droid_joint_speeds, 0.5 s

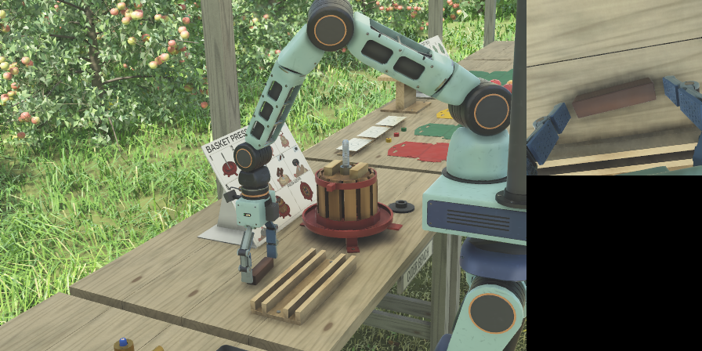R joints -36 53 -19 103 33 30 -11, 487 174 820, 0 0 -100, 10 -100 0, 128. Torso joints 425. Base. Camera -276 1368 1509, 50 -81 -31, -86 -51 -6

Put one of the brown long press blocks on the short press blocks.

[0.00, 0.01, 0.00, 0.00, 0.00, 0.00, 0.00, 0.36, 0.000, 0.000, 0.000, 0.000]
